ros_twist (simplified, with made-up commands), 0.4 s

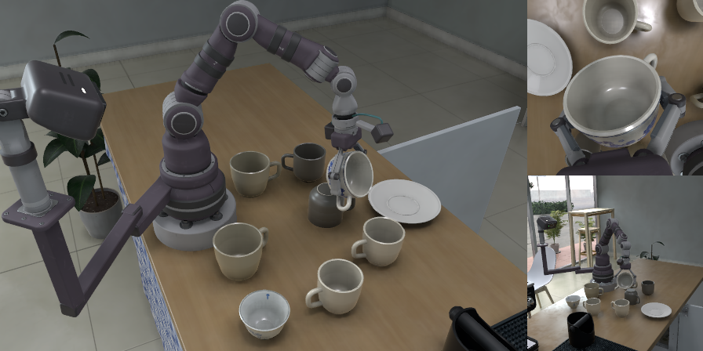R 294 66 135, 17 -7 -98, -31 -95 1, 80. Camera 395 -651 654, -29 76 -58, 94 35 -1

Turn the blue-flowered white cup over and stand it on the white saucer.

twist: {linear: {x: 0.083, y: 0.105, z: -0.027}, angular: {x: -0.20, y: -0.67, z: 0.10}}
gripper: {position: 0.074}
